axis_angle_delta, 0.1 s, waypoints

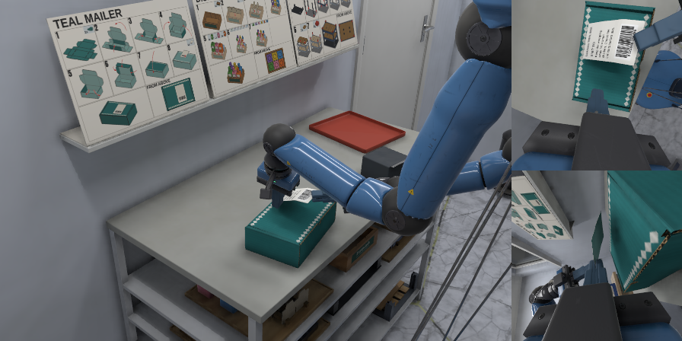R 488 19 130, 75 65 -6, -7 -1 -100, 0. L 529 139 156, 20 -28 -94, -97 -15 -17, 0. Base. Camera -114 1022 840, 55 -68 -48, -78 -63 0

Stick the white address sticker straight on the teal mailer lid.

right position: 0.1 0.4 -0.1; rotation: -0.50 0.62 0.60 0.4; gripper: 0.0
left position: 0.0 0.0 0.0
base: 0.0 0.0 0.0
